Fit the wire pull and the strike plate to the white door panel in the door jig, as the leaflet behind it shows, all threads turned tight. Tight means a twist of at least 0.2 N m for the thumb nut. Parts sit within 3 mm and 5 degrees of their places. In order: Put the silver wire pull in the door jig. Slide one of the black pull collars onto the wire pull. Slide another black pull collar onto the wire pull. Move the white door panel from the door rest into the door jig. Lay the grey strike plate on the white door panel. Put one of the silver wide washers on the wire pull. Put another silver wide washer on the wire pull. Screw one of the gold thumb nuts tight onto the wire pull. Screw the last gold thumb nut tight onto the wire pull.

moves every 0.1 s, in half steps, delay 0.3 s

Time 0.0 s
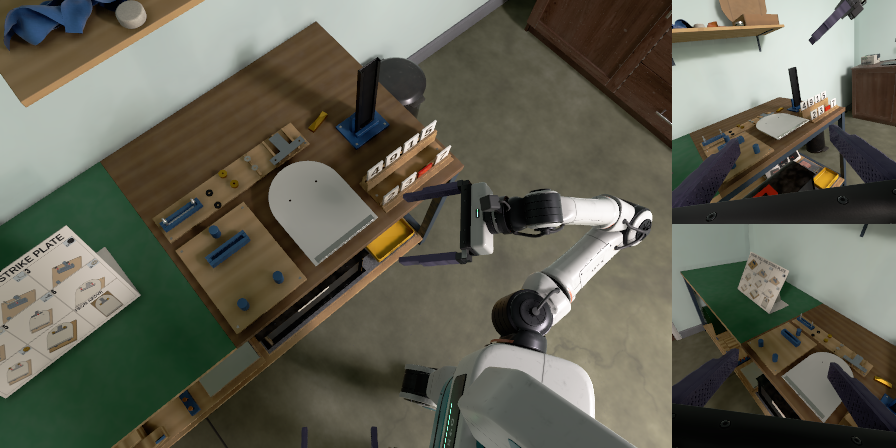C570 R530735337418556508511503599128e646740342 L497769242499519598600504500128e542812154

hold
B504500495
B515500483
B530499467
R496502502 B543498453
L496502504 B552497442
R500502502 B557497436
B557497435
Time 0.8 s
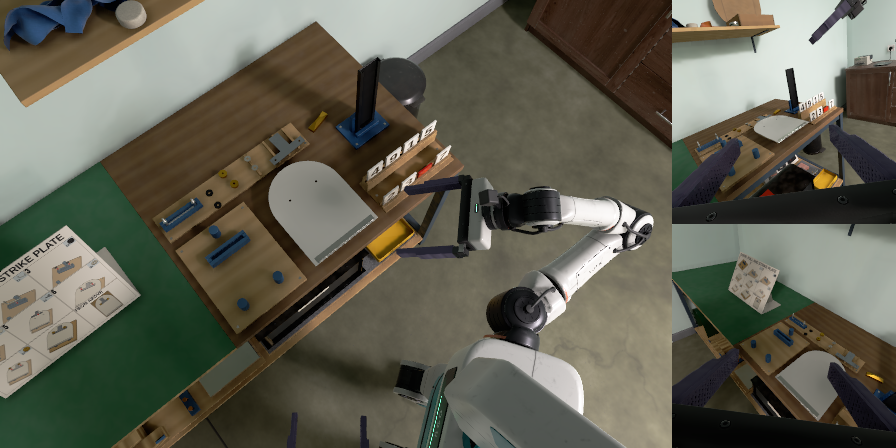C570 R529734343418556514518503598128e645740340 L489768251506519598600504494128e532812158

B554497439
B546497448
B535498460
B522499475
B508500489
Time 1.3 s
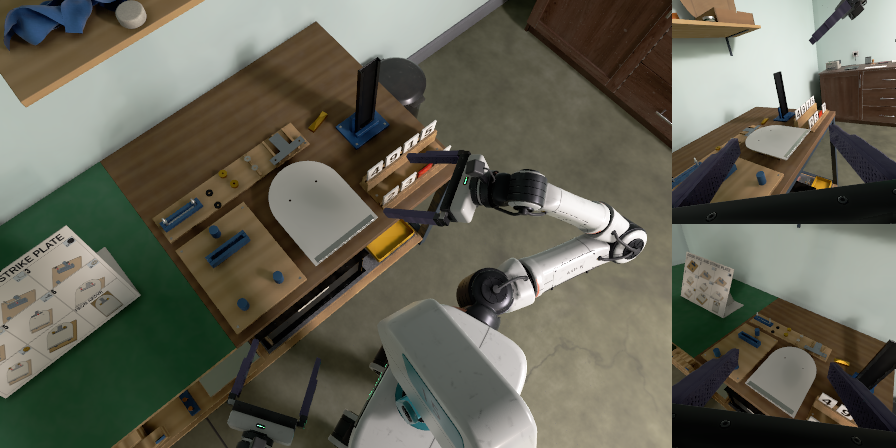C570 R528735364424556532541503591128e641740333 L468769284529519594595503470128e488812183

R500498498 L502498496 B500500493
B498500486
B499500475
B500500465
R502500500 B501500455
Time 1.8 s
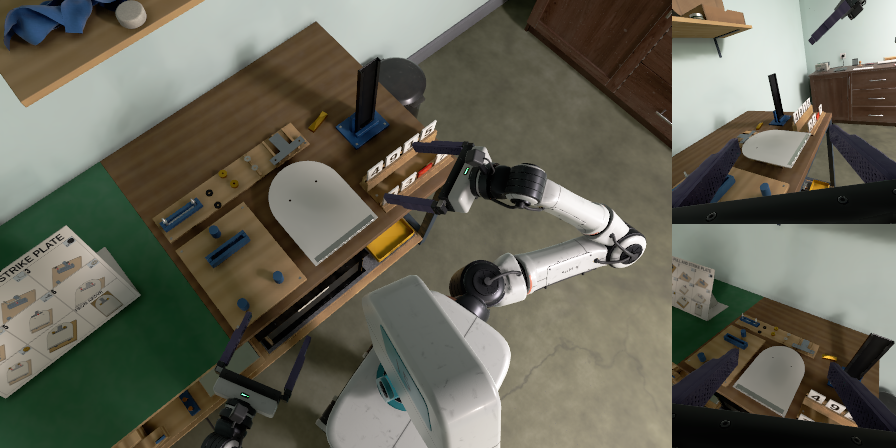C570 R531734369427556538548503588128e640740331 L465768294536519591593504463128e473812195

B501500447
R502500500 L500500502 B500500440
B500500434
L502500500 B500501429
R500500500 B500501425
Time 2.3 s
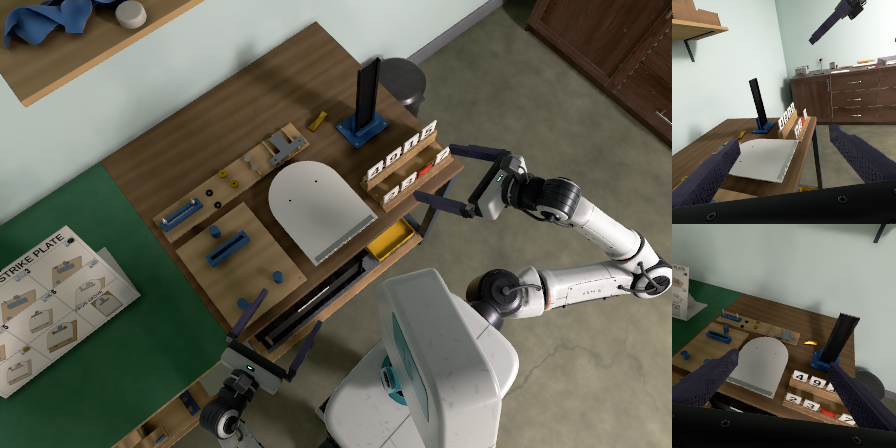C570 R550735369434556550562503579128e650740315 L473769306550519584585504448128e466812205

B500500423
B500500422
B500500422
B500500424
B500500428
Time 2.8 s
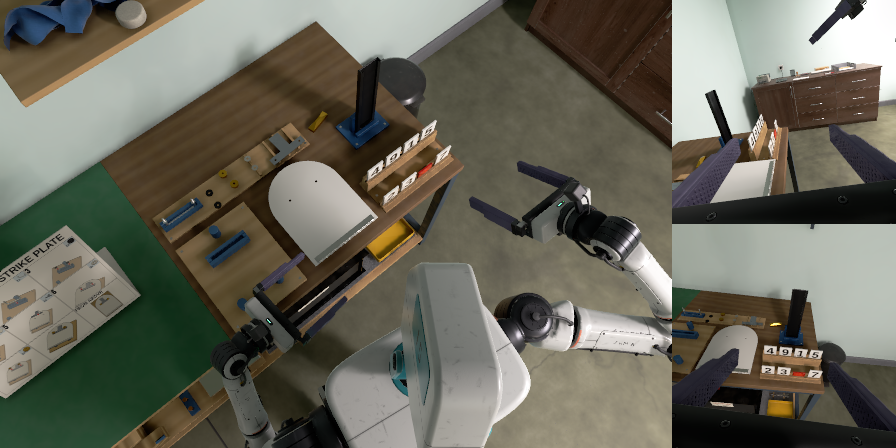C570 R583734361451556566581503558128e663740282 L491769322572519567567504426128e456812227

B500500432
B500500437
B500500444
B500500452
L498500500 B500500461
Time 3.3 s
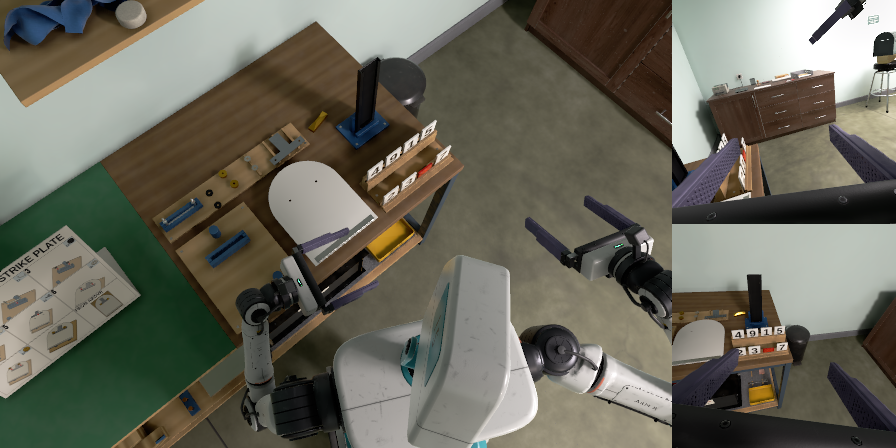C570 R612734345471556577594503533128e667740246 L512769333588519544544504410128e452812252

B500500470
R498500502 B500500479
B500500490
L498500500
hold
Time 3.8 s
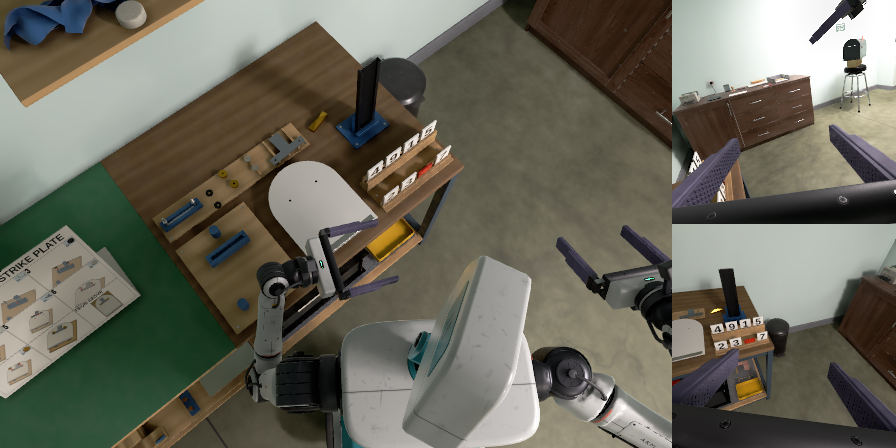C570 R626734332484556581598503517128e663740222 L526769337594519529529504404128e454812268

hold
hold
L480508509496492502492
L457516518490484502500
L439522527486478503500
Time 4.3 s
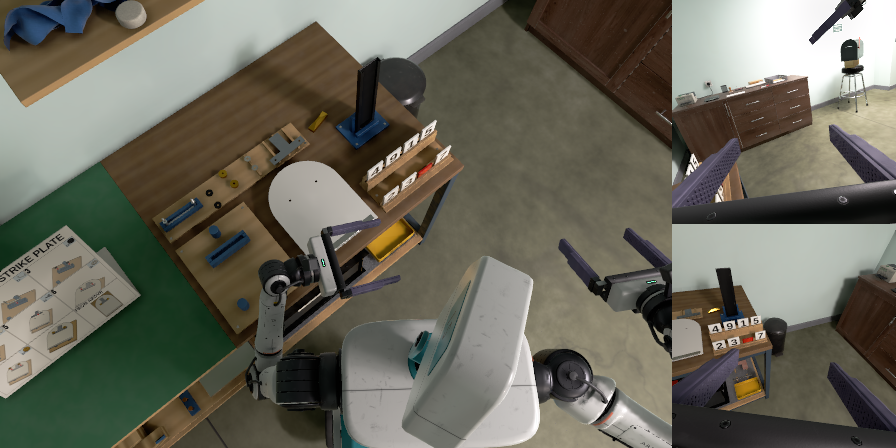C570 R626734332484556581598503517128e663740222 L526769337594519529529504404128e454812268

L424528534484472505500
L416530536482470505500
L414532536482468505500e485494477
L414532536482468505500e489494481
L414532536482468505500e485492487
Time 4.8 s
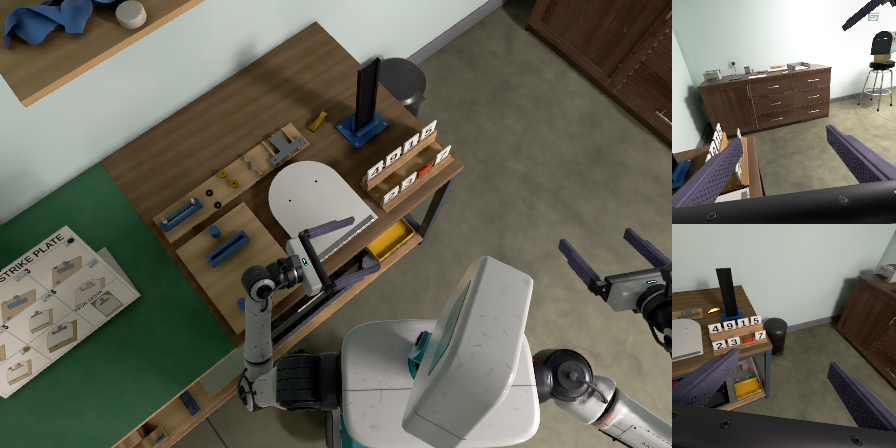C570 R626734331484556581598503517128e663740222 L508775344585527546549493413120e448810261

L412532536482468505500e480490491
L412532536482468505500e480488495
L412532534482468505500e480488499
L412532534482468507500e478488503
L412532534480468507500e478488509
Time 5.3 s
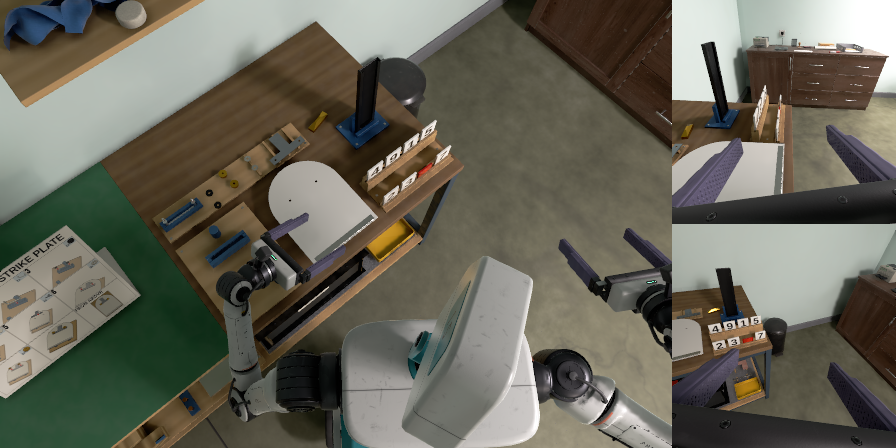C570 R626734331484556581598503517128e664740222 L486783353569539561571482432120e445808257

L412532534480468505500e478486509
L410532532482468505500e476486509
L410532530482468505500e475486513
L410532530482468507500e475486519
L410532530482468507500
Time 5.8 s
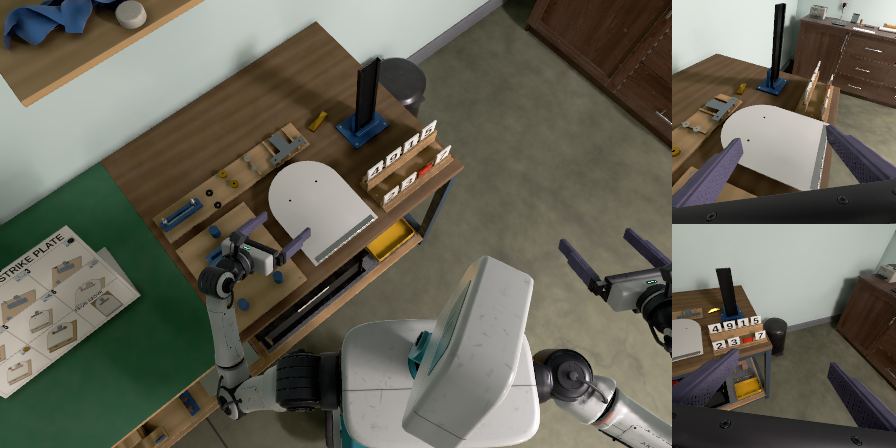C570 R626735331484556581598503517128e663740222 L459793363544556571590476463120e437804259

L412532530482468505500
L412532530482468505500
L411532528482468507500
L411532526482468507500e480480535
L413532526482468505500
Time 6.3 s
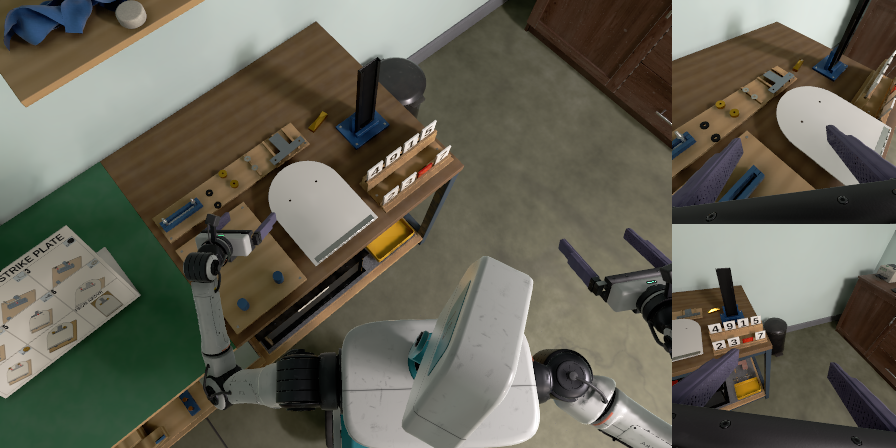C570 R626734331484556581598503517128e664740222 L437801371522569569597476493120e432800264

L413530526482468505500
L411530526482468507500
L413530526482468507500
L415532524482468505500e493474554
L415532524482468505500e499474558
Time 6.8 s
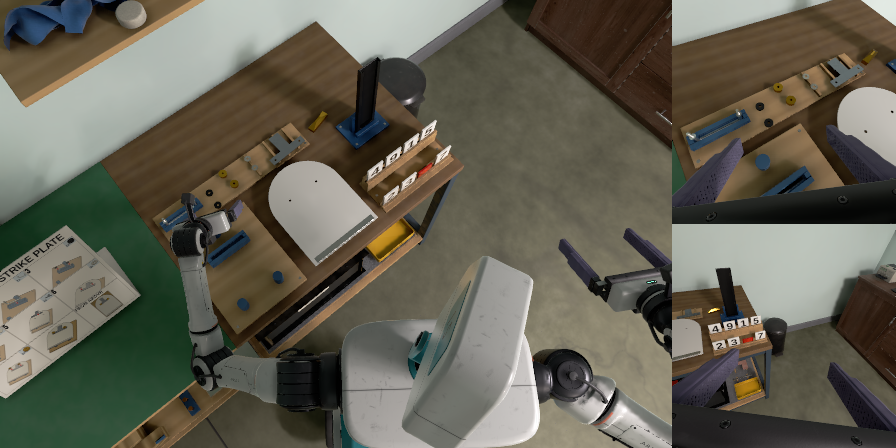C570 R626734331484556581598503517128e664740222 L412810379498581559595483526120e425794274

L421532524484470505500e495468558
L427530521484472507500e490458550
L441524515488478505500e488458539
L457516512492486504500e491468528
L480510507496492502500e495484514
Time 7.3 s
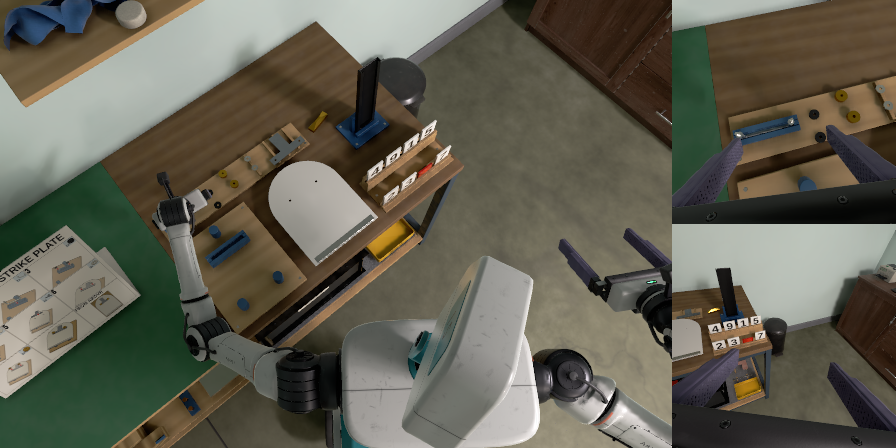C570 R626735331484556581598503517128e663740222 L388819385479589540583495555120e423785289

hold
hold
hold
L494518506e498496500
L488536509e496492502
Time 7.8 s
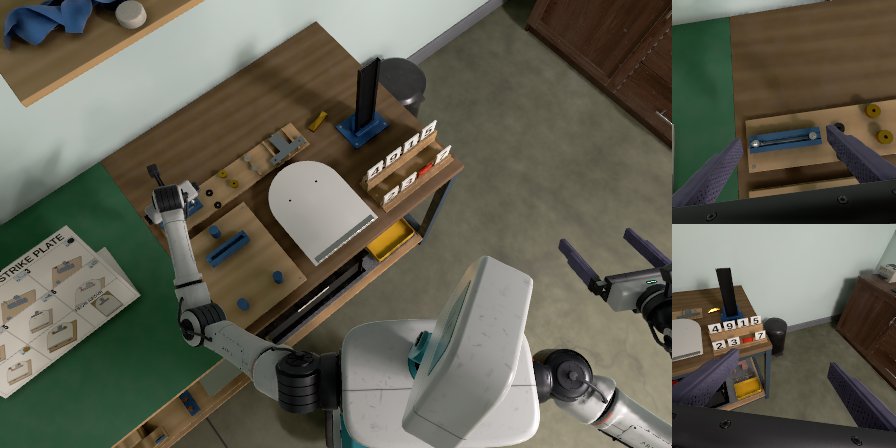C570 R626734331484556581598503517128e664740222 L381822387474591532577500563120e421778296

L492538508e500498500
L498530504
L502518502
hold
hold
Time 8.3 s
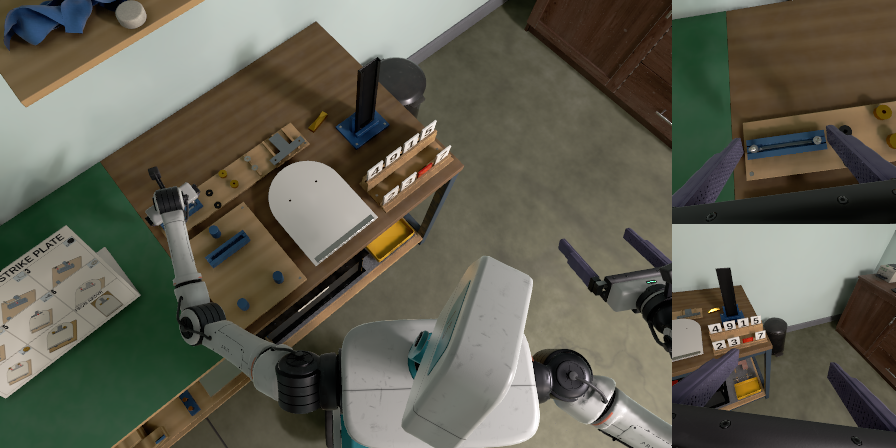C570 R626734331484556581598503517128e663740222 L379829388474591532577500563120e421777296

hold
L500500498500500500473
hold
hold
hold
hold
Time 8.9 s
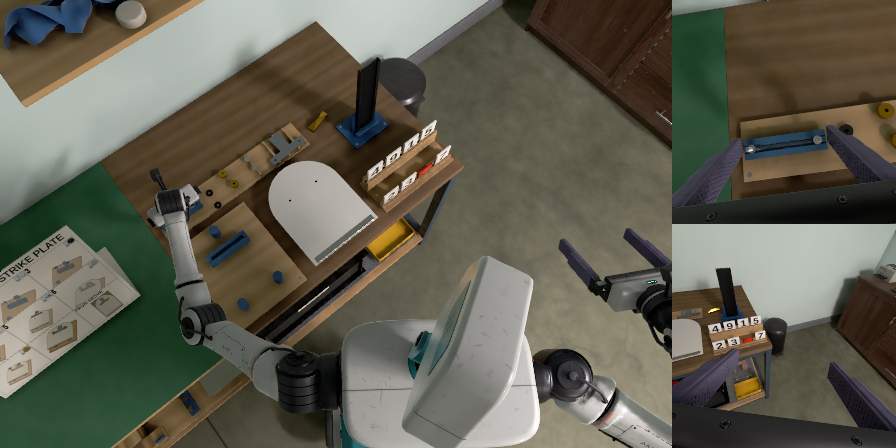C570 R626734331484556581598503517128e663740222 L379830388474591532577500563120e421778296

hold
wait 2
L500486502
L500462502
L504440498
L510428492
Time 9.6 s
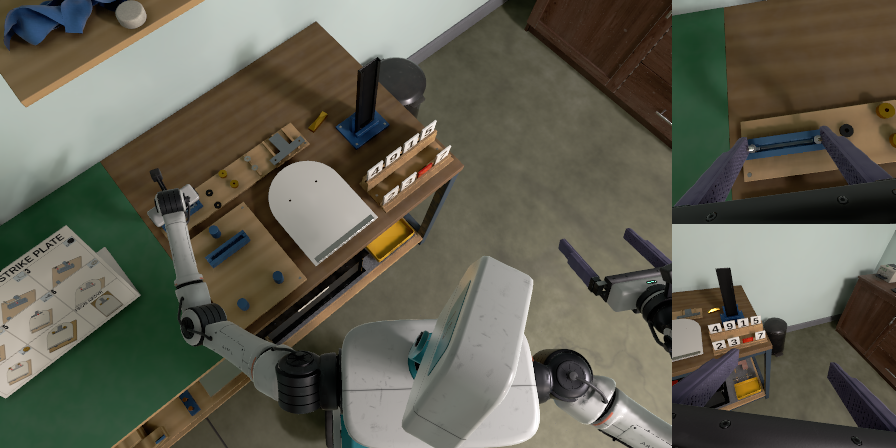C570 R626734331484556581598503517128e663740222 L379830388474591532577500563102e421777296

L529440479500500500500
L558470459
L577494446e489526441
L583502442e495526444
L583504442e496522450
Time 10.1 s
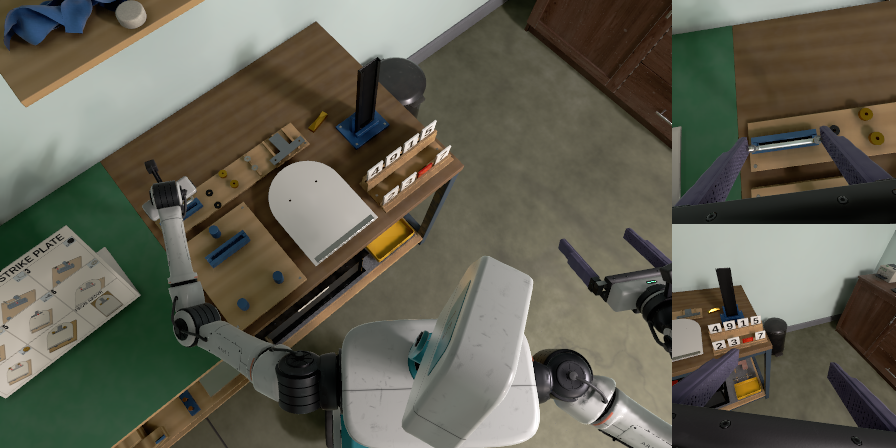C570 R626734332484556581598503517128e663740222 L382815386474591533577500563102e417774294

L583504440e490506449
L579510440e484494449
L571514441e488498453
L557518447
L540518458
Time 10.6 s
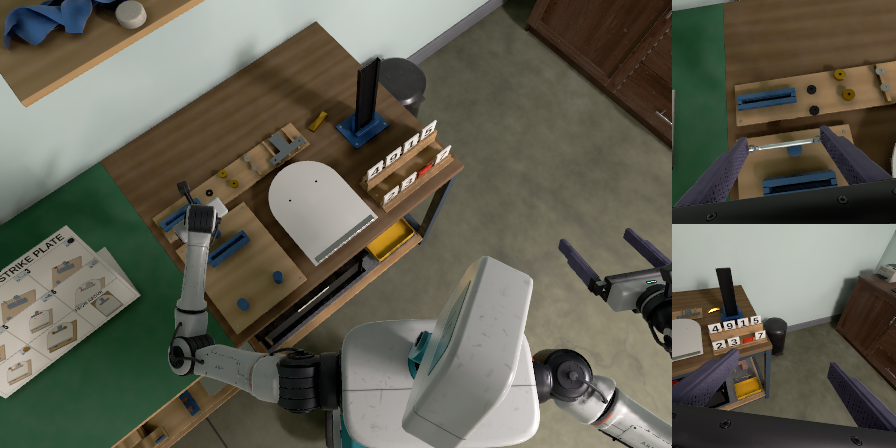C570 R626734332484557581598503517128e664740222 L404814371473590533577500563102e415779279

L523514473
L511508486
L502502496500500500500
L500500500
hold
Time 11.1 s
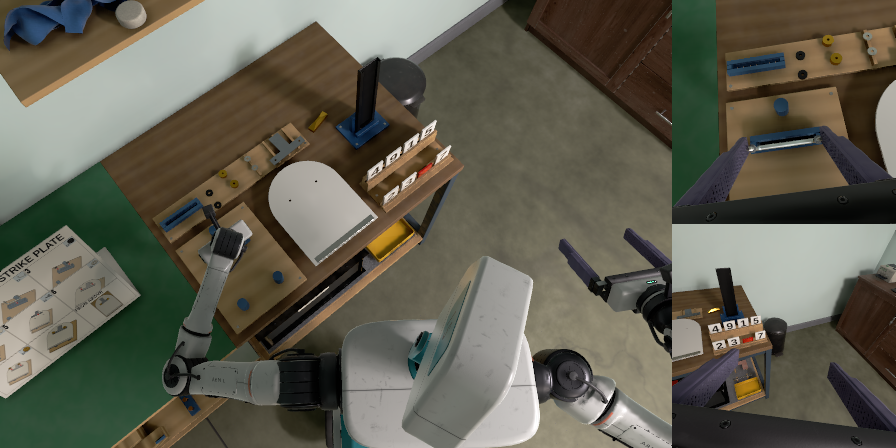C570 R626734331484556581598503517128e664740222 L418818358474591533578500563102e413780268

L496504506
L489514516
L489518517
L494518508
L498518502
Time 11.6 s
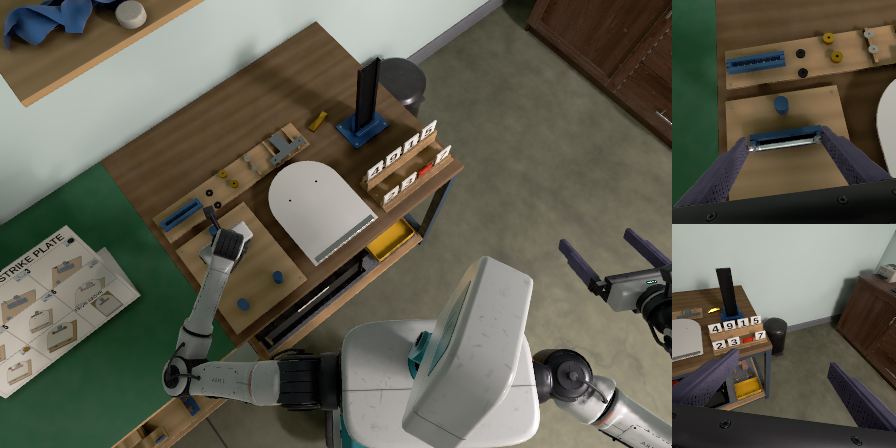C570 R626734331484556581598503517128e664740222 L418819359474591532578500563102e413780268

L500524500
L500530500
L500532500
L500524500
L500512500
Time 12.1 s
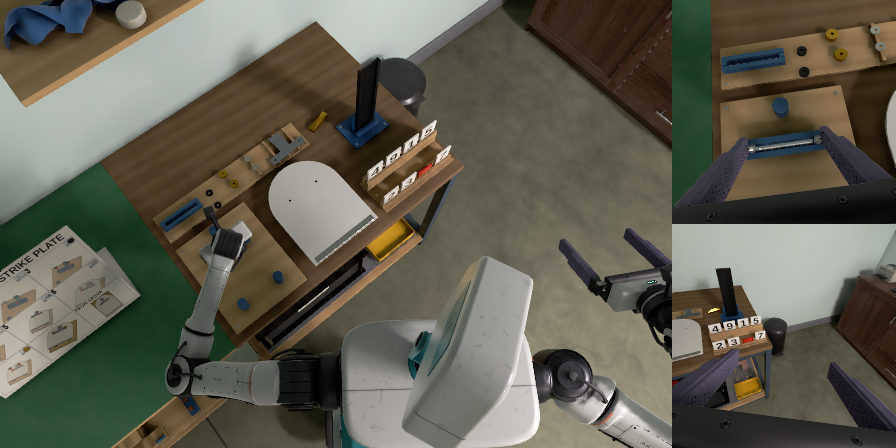C570 R626734331484556581598503517128e664740222 L416826361474591532577500563102e415782268

hold
hold
L500502500500500500512
hold
hold
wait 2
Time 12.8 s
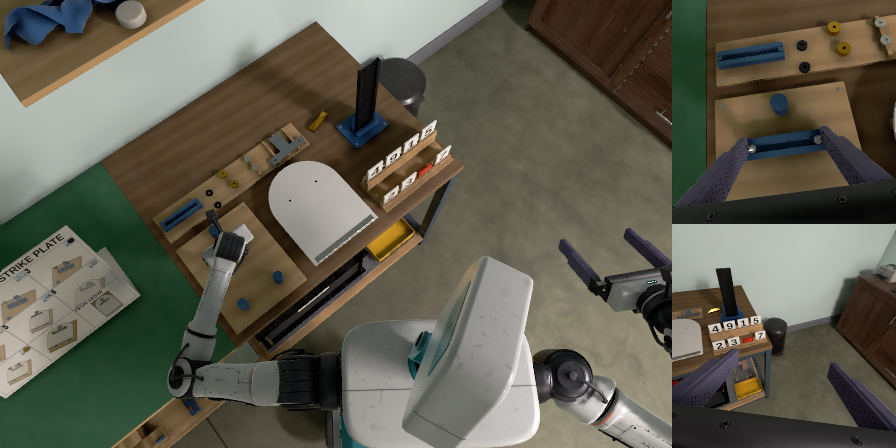C570 R626734331484556581598503517128e664740222 L416829361473591533578500563102e415783267

hold
L500496500
L498478504
L496462506
L496460506
L496468504
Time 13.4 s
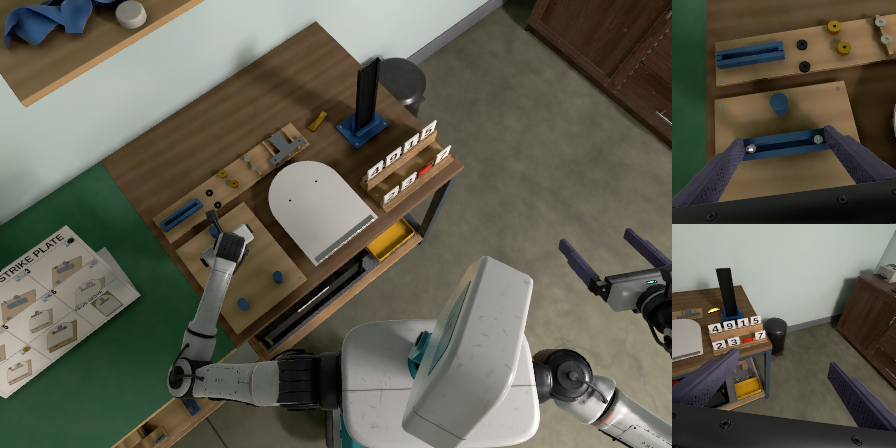C570 R626734331484556581598503517128e664740222 L416829361474591533578500563114e415783268

L498482502
hold
hold
hold
L493502524500502500460
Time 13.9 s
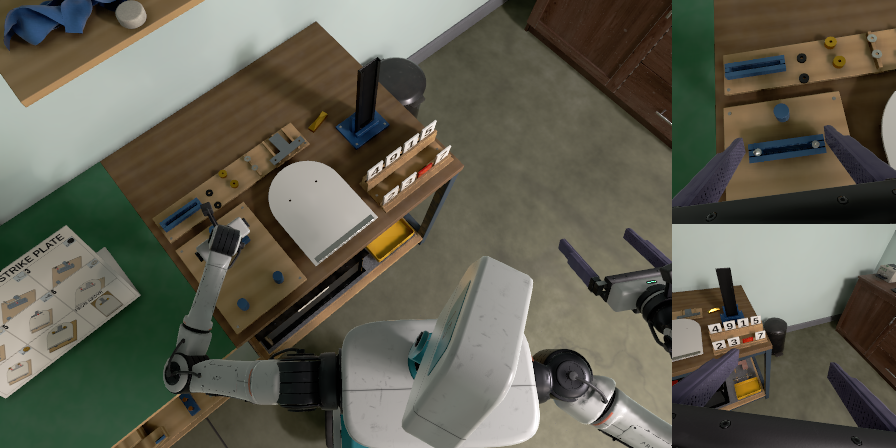C570 R626734331484556581598503517128e664740222 L415821362473591533578500563114e414780270

L486502551500506500460
L481504571500508500460
L478506581500510500460
L478512583500512500460e525506565
L478520581502512500460e529508559
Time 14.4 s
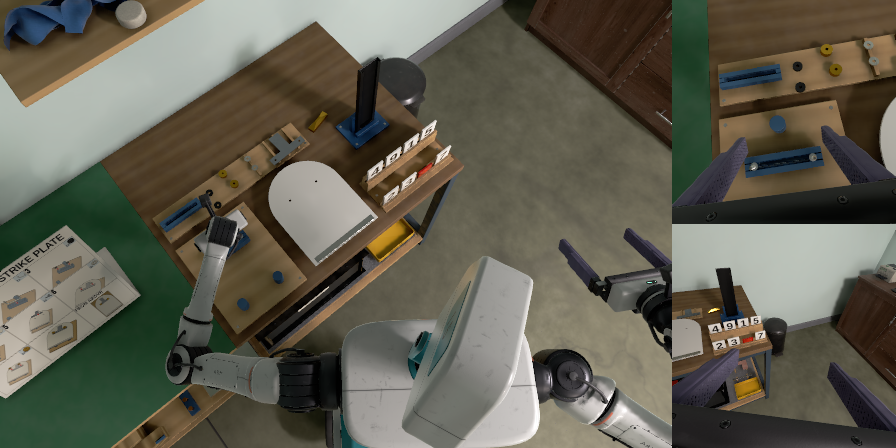C570 R626734331484556581598503517128e664740222 L413821371475591533580500560085e415780278

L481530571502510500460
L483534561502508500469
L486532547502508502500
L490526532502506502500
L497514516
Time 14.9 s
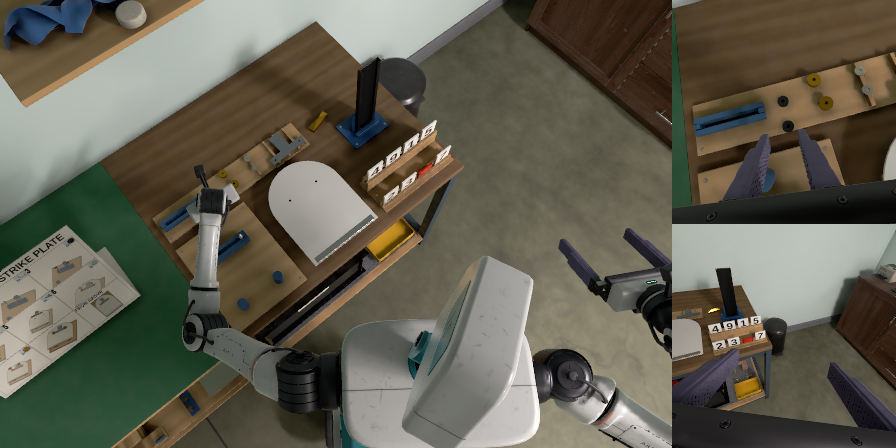C570 R626734331484556581598503517128e663740222 L407826390478591535585500553034e421781292

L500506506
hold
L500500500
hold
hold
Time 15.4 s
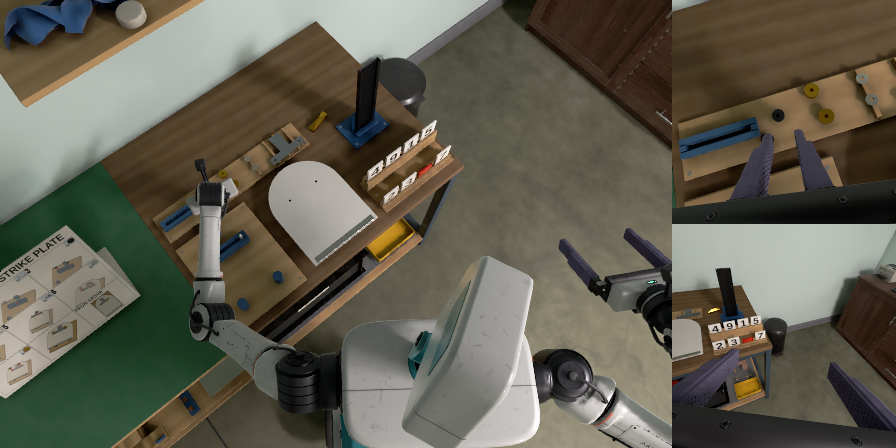C570 R626734331484556581598503517128e663740222 L406831396479591536587500550031e424781298

hold
L496500500502492500500
L494500498502482502500
L492500498502474504500e504500508
L490498500502470504500e502492510
L488498497502468504500e499488512
L490500498504466504500e499486514
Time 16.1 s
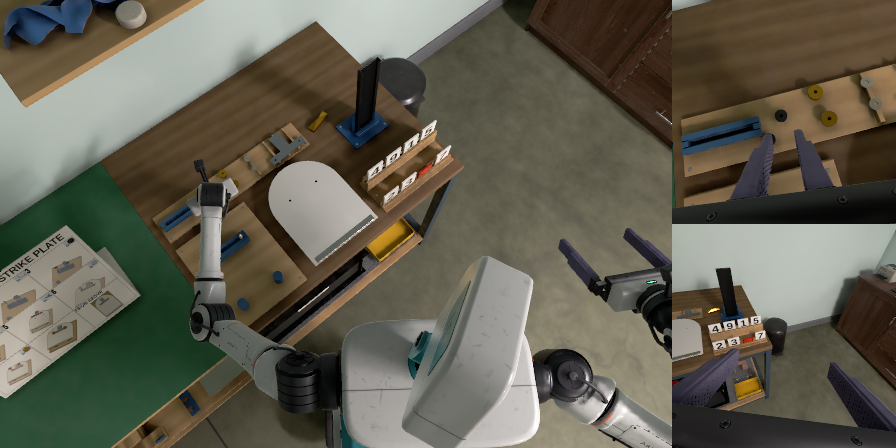C570 R626734331484556581598503517128e663740222 L405831396476590536583500556031e425782298

L490500498504466504500e501486516
L490500496502466504500e505486520
L490500496502466504500e507486522
L490500498504466504500e507486524
L490500496502466504500e509484524
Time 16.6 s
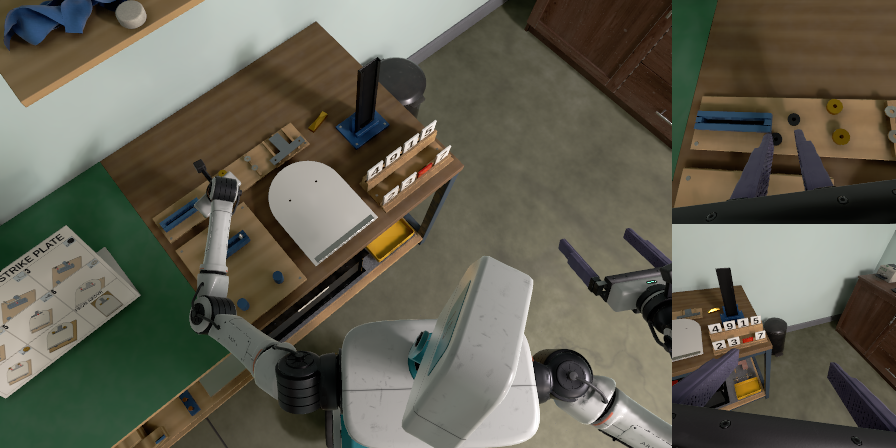C570 R626734331484556581598503517128e663740222 L402831396462588528562501578031e425779302

L492498496502468504500e513484527
L492498498502470504500e513484525
L494500498502474502500e511484523
L496500498502480502500
L498500498502488502500e504490510
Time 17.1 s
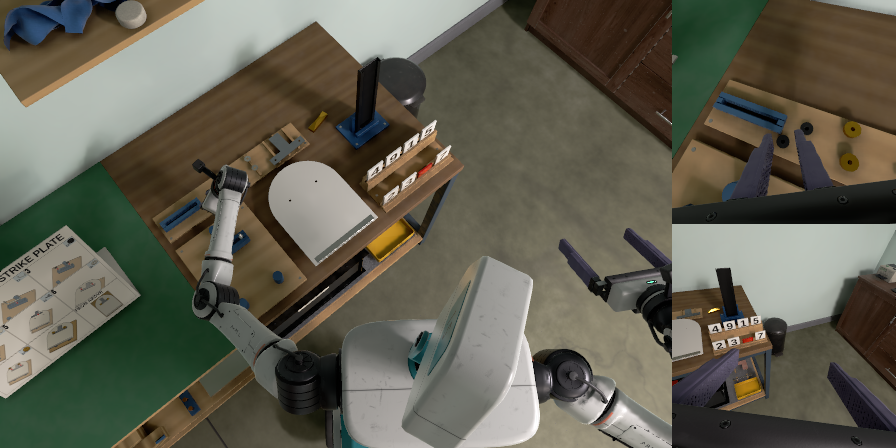C570 R626734331484556581598503517128e664740222 L399831394451586516533501594031e428775309

L498500498
L496498500500498500500
hold
hold
L496518500e500500500
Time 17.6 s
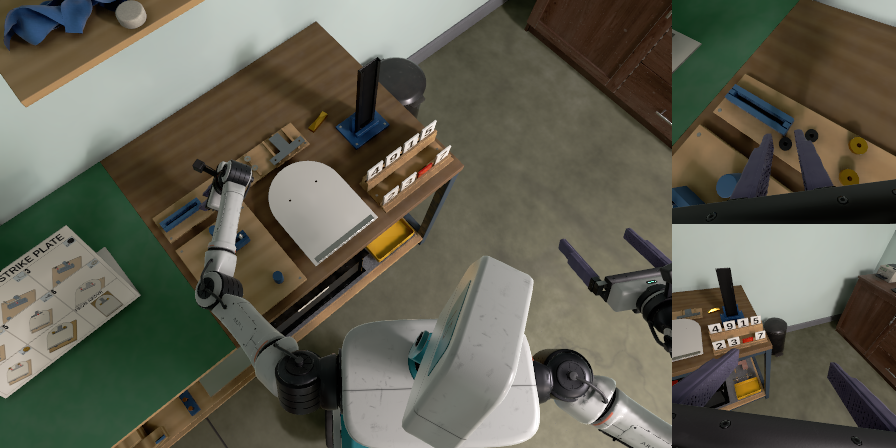C570 R626734331484556581598503517128e663740222 L398831394448585509518500598031e429772313

L492536502e500496502
L494538502e500494504
L498530500e500496502
L500516500e500498500
hold
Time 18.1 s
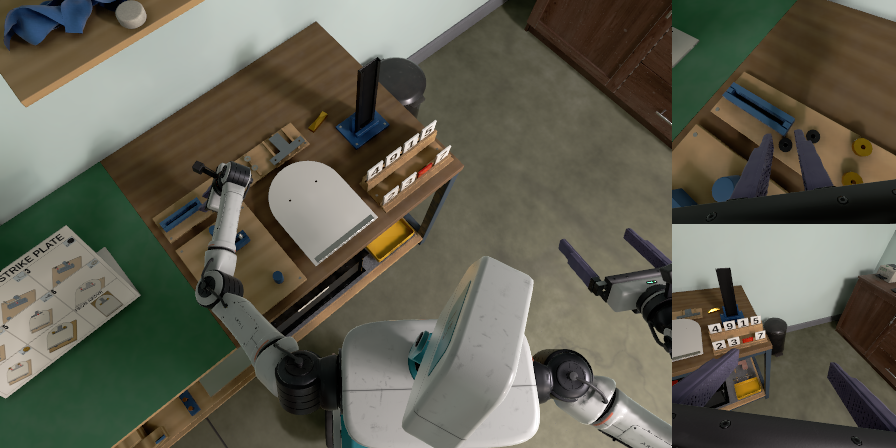C570 R626734331484556581598503517128e663740222 L397835394448585509517500598031e430771313

hold
hold
L500500500500500500486
hold
hold
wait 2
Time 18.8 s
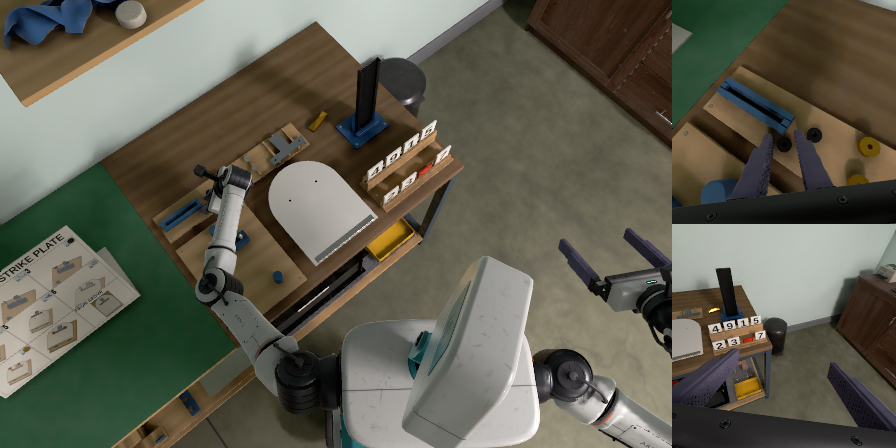C570 R626734331484556581598503517128e663740222 L397839394448585509517500598031e430771314

hold
L502496500500500500494
L504490498
L504476498500502500500
L502456500500504500500
L500438498500512500500
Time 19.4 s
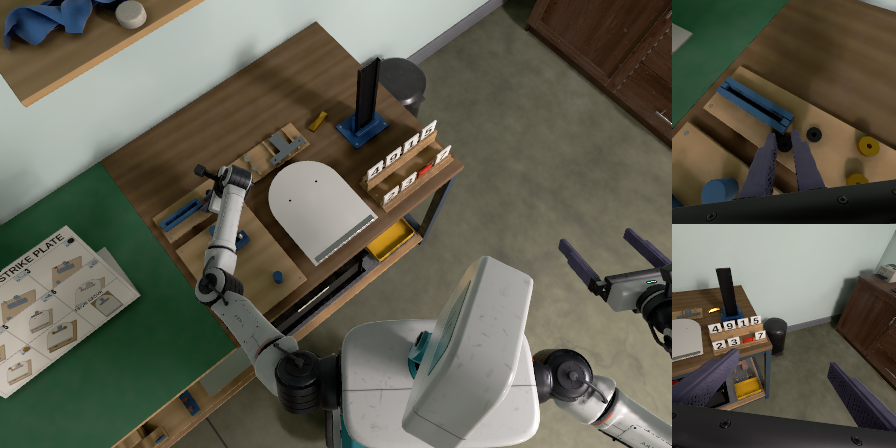C570 R626734331484556581598503517128e663740222 L397838394448585509517500598021e430771314

L502428492500522500500
L507438474500528500500
L515464445498532498500
L520488419498532500500
L522498409498532500500
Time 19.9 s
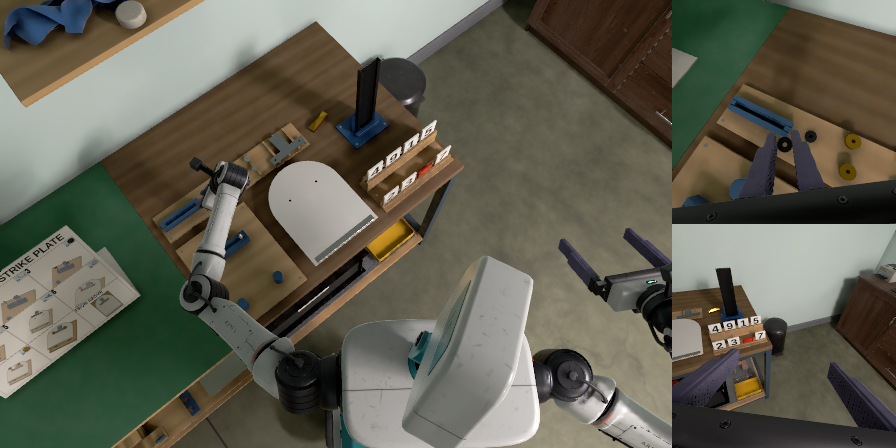C570 R626734332484556581598503517128e663740222 L398823393449584517530499595021e423766309

L525502405498532498500
L525504405498532498500
L526506409498532498500
L526508413498530498500
L522510425498526498500
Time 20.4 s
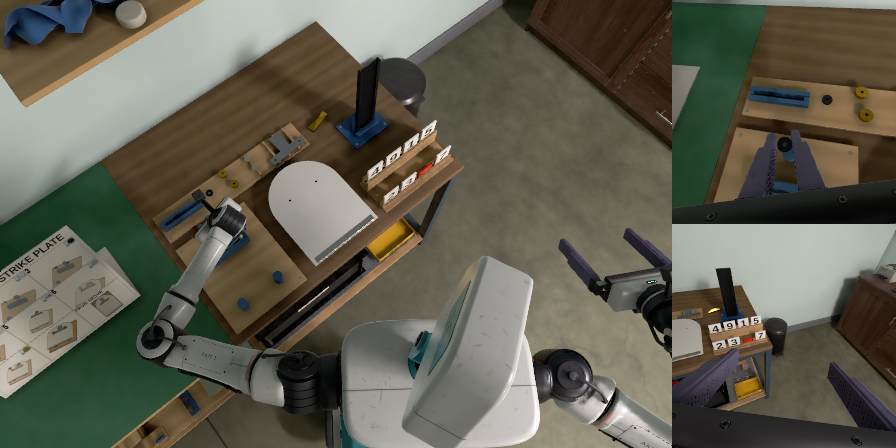C570 R626734332484556581598503517128e663740222 L404820370456584531558500582021e406757283

L517512443498520498500
L510510462498512498500
hold
L502502496500502500500
hold
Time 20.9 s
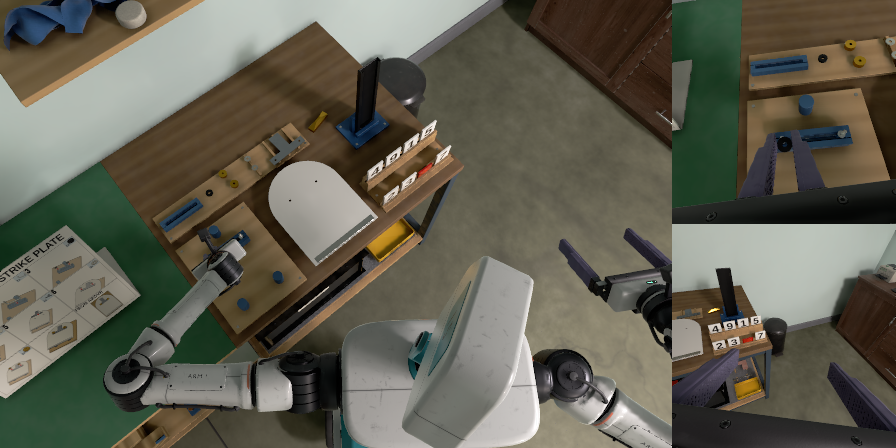C570 R626734331484556581598503517128e663740222 L410822350465585540576500565021e401736263

hold
L487504511
L479506523
L485508519
L492508510
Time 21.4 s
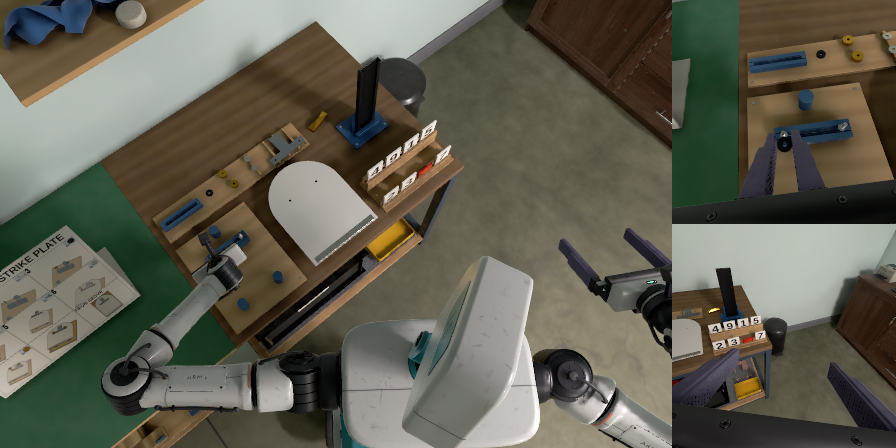C570 R626734331484556581598503517128e663740222 L410822349466585541577500564021e401734261

L496508504
L500510500
L500514500
L500518500
L500520500
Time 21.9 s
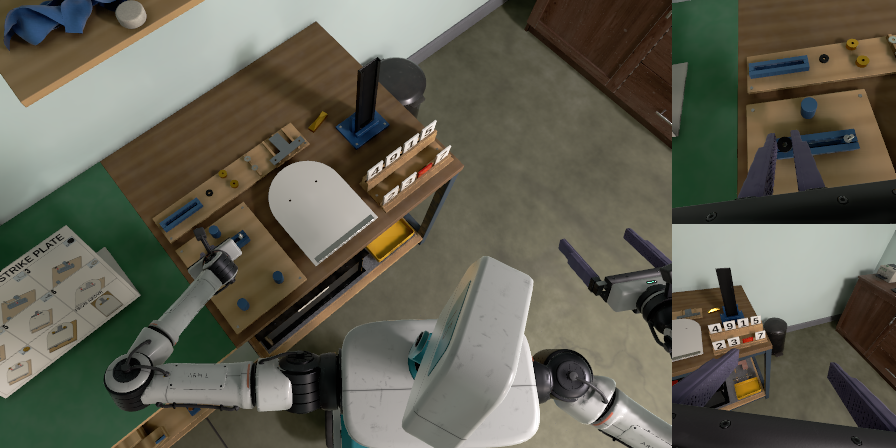C570 R626734331484556581598503517128e663740222 L407825353466585541577500564021e401737263

L500520500
hold
L500504500
hold
hold
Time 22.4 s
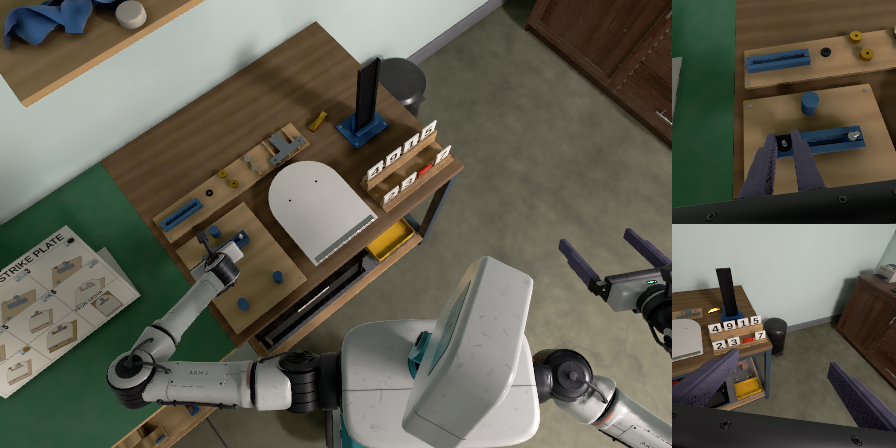C570 R626734331484556581598503517128e663740222 L407829353466585541577500564021e401739264

L500502500500500500510
hold
hold
hold
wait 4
L500482500
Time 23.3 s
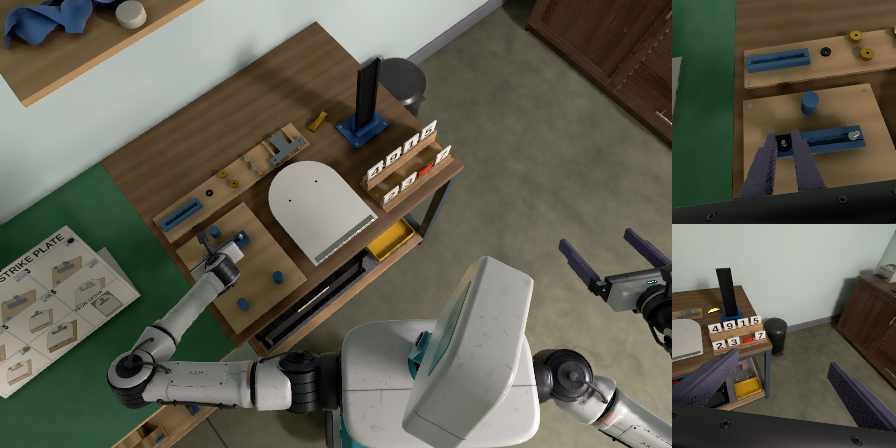C570 R626734331484556581598503517128e663740222 L407829353466585541577500564029e401739264

L500454500
L497446520498502498500
L492458552496504498500
L488480578496506498500
L486496593496508496500
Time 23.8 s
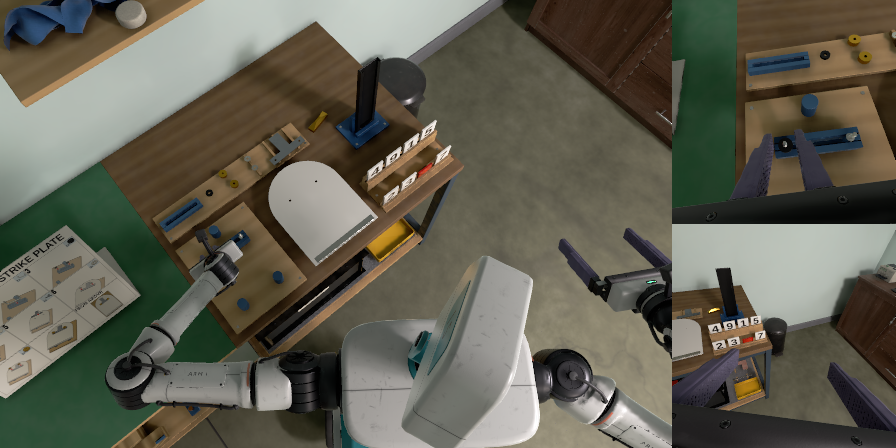C570 R626734332484556581598503517128e663740222 L407825353466585541577500564031e401737263

L483504599496508496500
L483506599496508498500e524562579
L483510599496510498500
L483514599496510498500
L486524591496508498500
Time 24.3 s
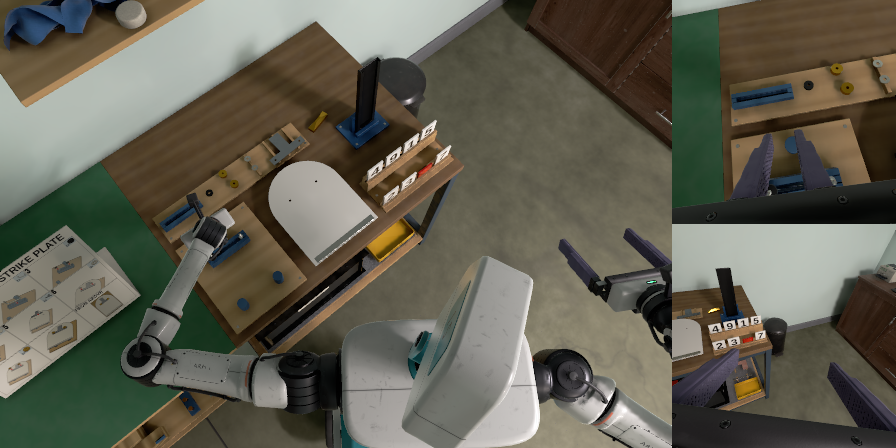C570 R626734331484556581598503517128e663740222 L403820376472588539581500559031e405755280

L486534581498508500500
L487538565498506500500
L490536548500504500500
L493524530500504502500
L493510512
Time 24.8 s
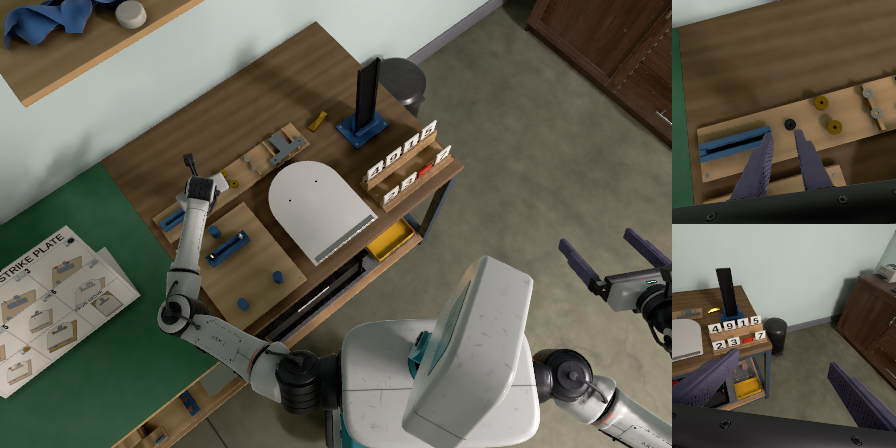C570 R626734332484556581598503517128e663740222 L400826399478590537585500552031e415763299

hold
L498500500
hold
L498510502
L496528504
